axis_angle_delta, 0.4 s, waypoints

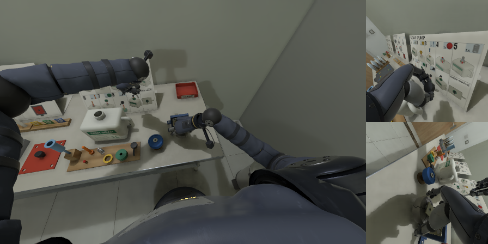R 438 -103 864, 42 -4 -91, 10 99 0, 94, tips 15 -8 124, 24 101 126, 6 102 126, -10 40 66, -22 39 60. L 649 86 1002, 23 -5 -97, -58 -81 -10, 24, tips 16 -27 124, 24 -66 125, 6 -65 125, -10 -43 56, -22 -41 51. Base. Head -16 55. Camera 120 -20 1415, 55 -16 -82, -27 -96 0

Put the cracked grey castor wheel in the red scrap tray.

right position: 0.0 0.0 0.0; gripper: 8.1; thumb: 0.0 0.7 0.0; index: 0.0 -0.7 0.0; middle: 0.0 -0.8 0.0; ring: 0.0 0.0 -0.1; little: 0.0 0.0 0.0
left position: 0.0 0.0 0.0; gripper: 0.9; thumb: 0.1 -1.7 -0.5; index: -0.1 0.9 -0.2; middle: 0.0 0.7 -0.3; ring: 0.0 0.0 0.0; little: 0.1 0.1 0.1
base: 0.0 0.0 0.0
